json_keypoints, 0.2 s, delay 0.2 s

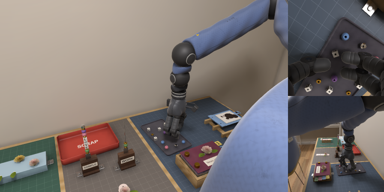R 572 -153 38, -1 0 -100, -48 88 1, 16, tips 0 -21 158, 15 18 160, -15 19 161. Camera -28 330 609, 78 -42 -46, -48 -88 -1
{"arm": {"points": [573.3, -153.1, 157.6, 580.7, -168.5, 37.4, 563.1, -136.6, 37.7], "thumb": [0.0, -20.5, 158.5], "index": [15.2, 18.2, 159.8], "middle": [-15.2, 18.6, 160.5]}}

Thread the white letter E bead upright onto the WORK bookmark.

{"arm": {"points": [572.8, -153.3, 147.1, 580.8, -169.0, 27.0, 563.1, -136.9, 27.2], "thumb": [0.0, -20.4, 159.0], "index": [15.2, 17.7, 159.6], "middle": [-15.2, 19.0, 160.4]}}
